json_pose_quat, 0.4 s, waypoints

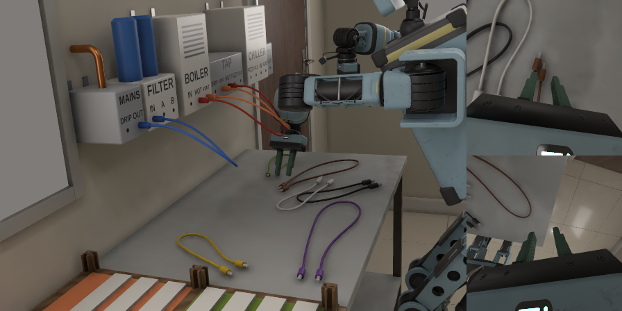R 370 -340 230, 0 1 -100, 44 -90 -1, 35. L 503 33 53, 8 45 -89, 99 -16 0, 29. Base. Camera -46 1656 613, 39 -88 -28, -92 -39 -7
{"right": {"position": [0.370, -0.340, 0.230], "rotation": [0.004, -0.975, -0.223, 0.000], "gripper": 0.035}, "left": {"position": [0.503, 0.033, 0.053], "rotation": [0.152, -0.740, -0.630, -0.182], "gripper": 0.029}, "base": [0.000, 0.000, 0.000]}

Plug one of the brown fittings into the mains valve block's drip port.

{"left": {"position": [0.501, 0.012, 0.032], "rotation": [0.151, -0.740, -0.630, -0.181], "gripper": 0.021}}
